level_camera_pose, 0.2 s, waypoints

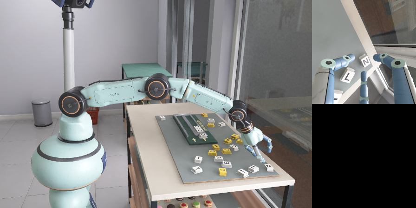R 479 588 1094, 54 84 7, 59 -32 -74, 52, tips 0 -34 147, 30 17 147, -29 17 147. Base. Camera 658, 0 31 95, 100 -1 0
R620647524554584507559468426052t500500500i500500500m500500500 B500500500

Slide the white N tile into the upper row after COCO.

R624648519561579504547469417052
